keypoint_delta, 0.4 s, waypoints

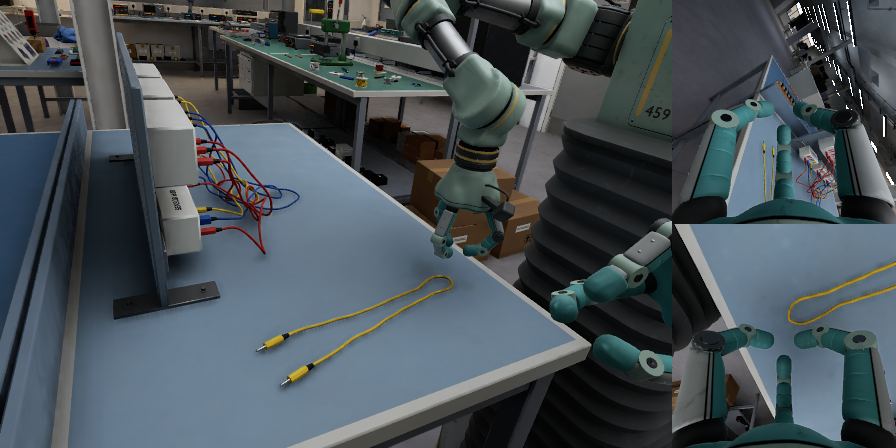R 218 340 594, 0 100 0, -97 0 25, 26, tips 0 -21 133, 18 11 132, -18 10 132. L 189 170 227, -95 10 -31, -10 -99 -3, 27, tips 0 21 147, 19 -11 147, -18 -11 147. Base. Camera 384, 4 46 89, 100 -8 0

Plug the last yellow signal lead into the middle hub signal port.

R502394510497500502506500500t500500500i500500500m500500500 L500500500499496500500505500i500500500m500500500 B500500500
